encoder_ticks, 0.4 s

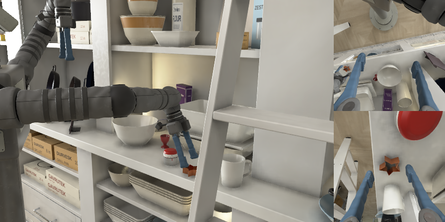R joints 92 8 -103 62 -133 100 -113, 696 -83 59, 26 -24 -93, 67 74 0, 87. L joints 152 52 -94 117 -88 141 -149, 259 221 444, 0 0 -100, -20 98 0, 124. Camera 283 -1184 534, 27 93 -23, 96 -28 0
3099,2143,879,2752,530,3181,766,87,3777,2637,976,3378,1041,3657,354,124

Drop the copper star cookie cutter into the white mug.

3063,2137,874,2713,524,3138,767,87,3777,2637,976,3378,1041,3657,354,124
